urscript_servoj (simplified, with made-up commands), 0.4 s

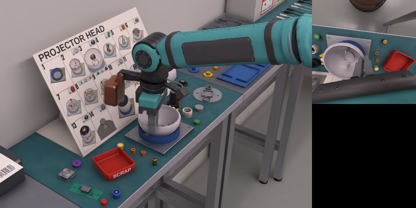R joints -10 0 110 0 71 -16, 628 102 68, 0 0 -100, -45 89 0, 5. Camera -72 837 803, 57 -61 -55, -73 -69 1
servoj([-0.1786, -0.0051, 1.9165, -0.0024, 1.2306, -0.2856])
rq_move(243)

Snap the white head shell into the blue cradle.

servoj([-0.1767, -0.0070, 1.9205, 0.0013, 1.2220, -0.2796])
rq_move(217)
